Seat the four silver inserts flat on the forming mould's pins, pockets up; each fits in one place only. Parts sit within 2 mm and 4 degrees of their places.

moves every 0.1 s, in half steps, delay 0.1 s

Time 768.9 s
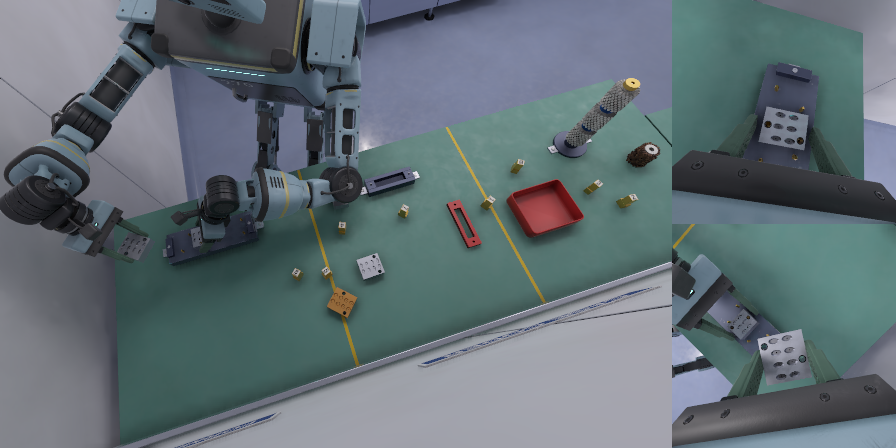C568 R369679309535593488470500405056e330658383 L394706325443580482471500596072e492694357

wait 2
R507510506500486500500 L501482502
R514524516500472500500 L503456503
R516536526500462500500 L515428495
R517542532502454499500 L532422494500500500506
R519546533502450499500 L555428490
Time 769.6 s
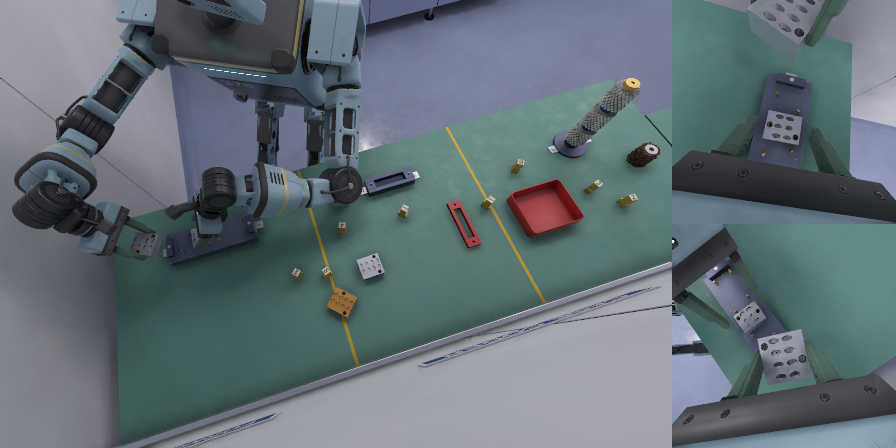C568 R372685313537593497492499400056e330661383 L396695325442580483471500596072e492690355

R520544530500452500500 L571438487
R516536526500462500500 L579442486e549482493
R511522519502472499500e498498501 L577444487
R504512509502486499500e496490500 L576446487
R499502503500496500500 L573448486
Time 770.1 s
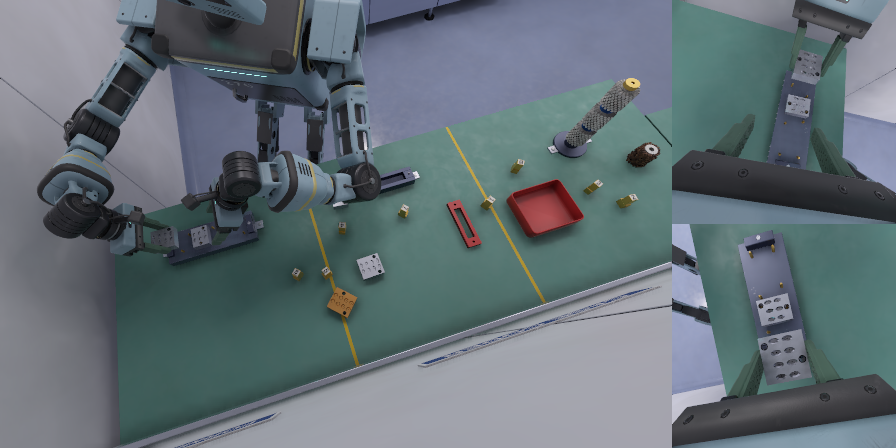C568 R376695320536593511528500404056e331665383 L416678321442580482471500596078e503683351

L557458489
L539470493
L521486497
hold
hold
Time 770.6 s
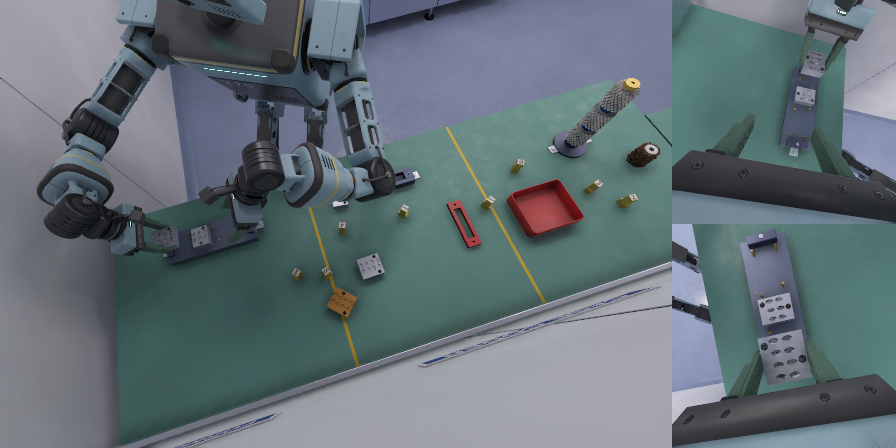C568 R376695320536593511529500404056e331664383 L428669319443580482471500596078e512678350

hold
L500500500
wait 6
R511508504
R519514509
R523516512500502500500
R519514509
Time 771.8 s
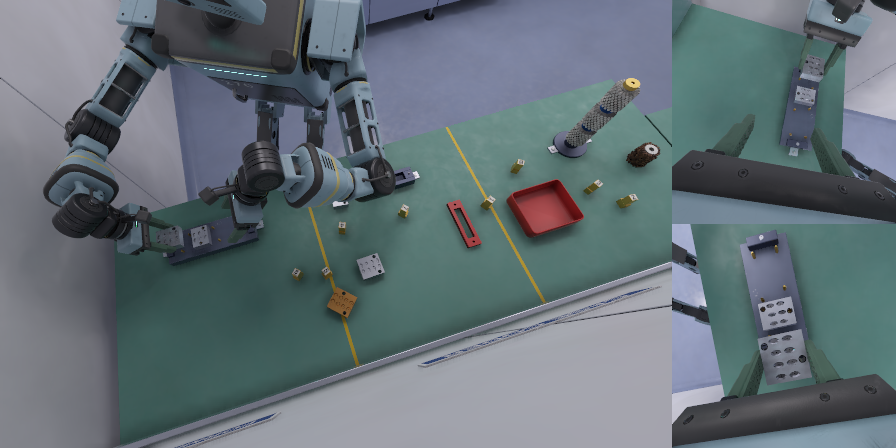C568 R379697321536593510528500404056e331665384 L428669319443580482471500596078e512678350

R511518506
R503518503
R500518500
R499518498
R500518500
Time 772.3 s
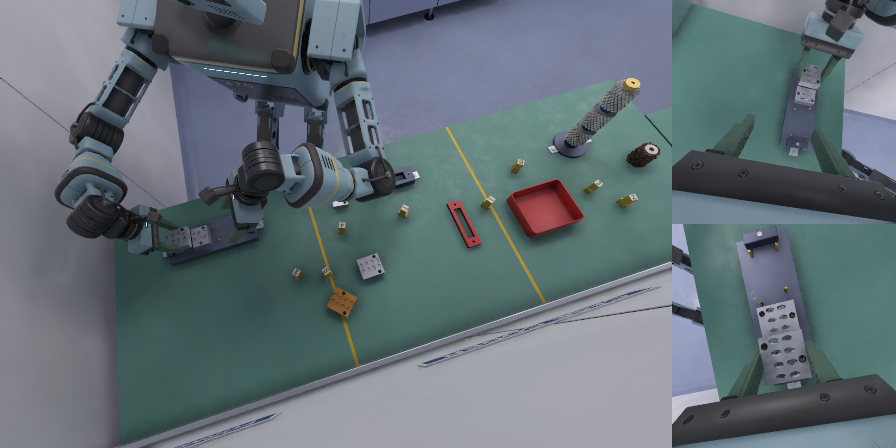C568 R381702322536593510528500404056e331668384 L428669319443580482471500596078e512678350

R501516502
R501514502
R502514499
R500514500
R500512500
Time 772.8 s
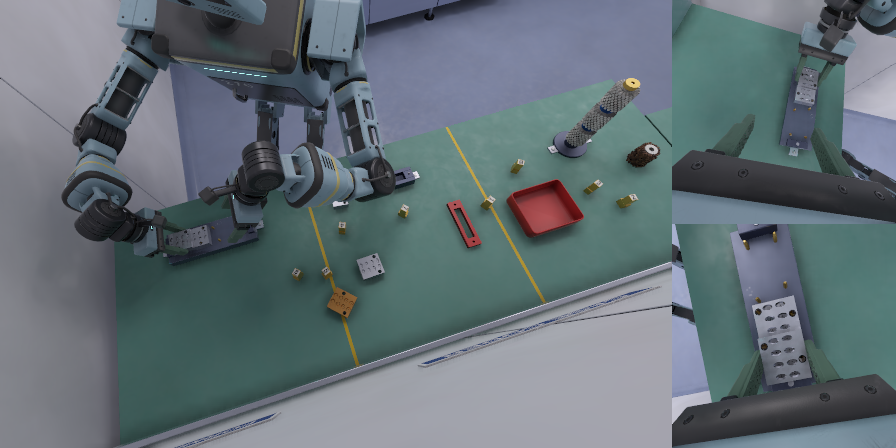C568 R381707322536593510528500404056e331671385 L428669319443580482471500596078e512678350

hold
R500502500
hold
hold
R500504500498500501517
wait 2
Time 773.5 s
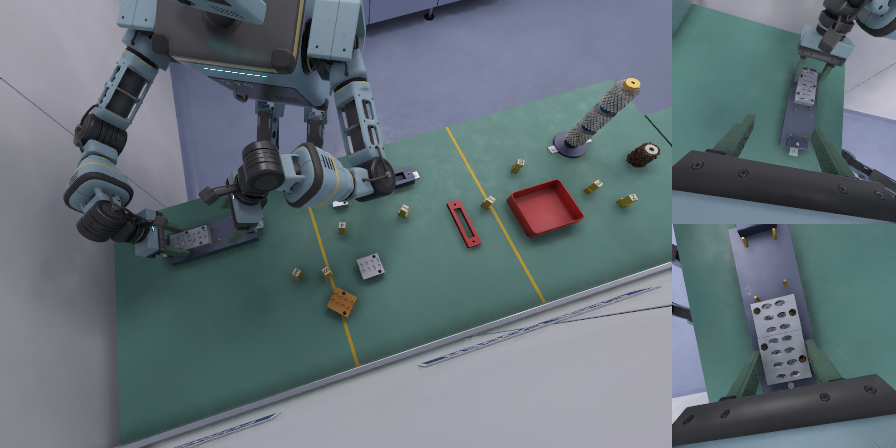C568 R381708322536593510528500404065e331671385 L428669320443580482471500596078e512678350

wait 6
R501500497
hold
hold
hold
R500472500 L509508481500504500500
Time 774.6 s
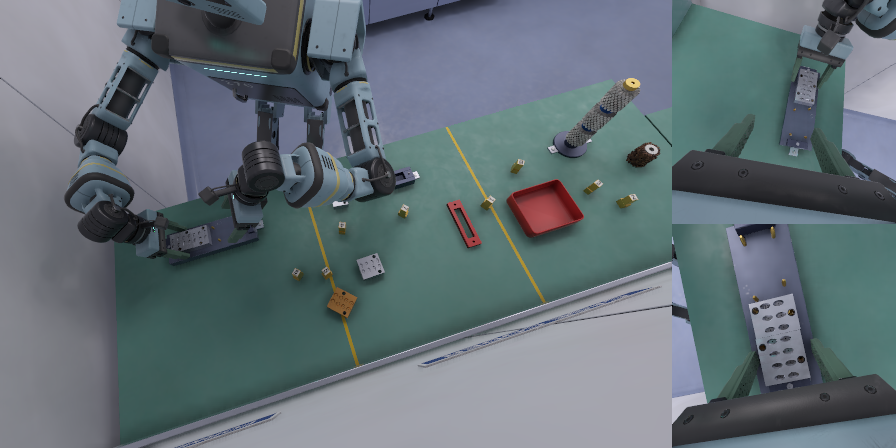C568 R382708322536593510528499404073e331671385 L428669319443580482471500596078e512678350

R505446502 L519516460500508500500
R532444507501508497500 L529524443501510502500
R562460516503514492506 L534530430500512500500
R587484522504518489500 L536532424500512500500
R601504524503522488500 L536532424500512500500
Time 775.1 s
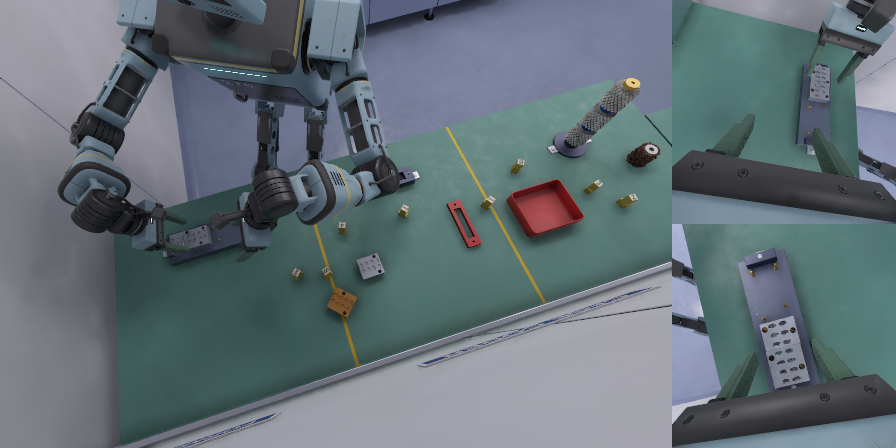C568 R388697323539592508522499403079e332668384 L433674307441580487478499598078e515678351

R606514524500522487500 L536532424498512501500
R607514524500522487500 L536532424498512501500
R606512524500522487500 L536532424500512500500
R599510523500522487500 L532530430499512498500
R579508519501518488500 L525522445497510499500
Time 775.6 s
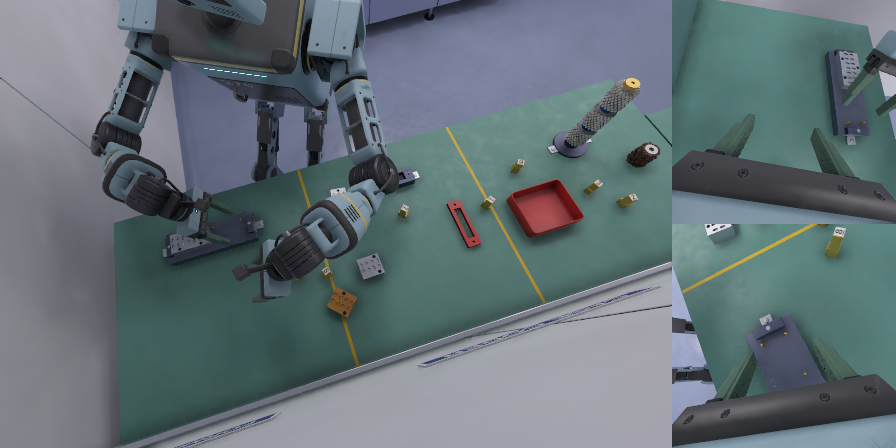C568 R417700330550587500501499400079e340677383 L444683286440580495490499599078e512674349

R557506514501512493500 L518514463
R530504508500506496500 L509508481499502498500
R508500503499502498500
hold
R499500498
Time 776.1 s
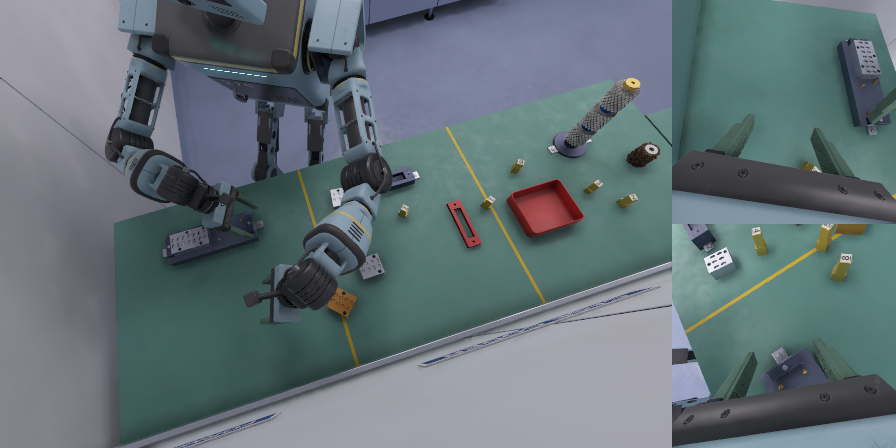C568 R430702333554584495491500400079e345681382 L448687277440580497495500600078e508669346

B500501501
R500500500 B495505510
B487512525
B478519541
L509496505499500503500 B472525553
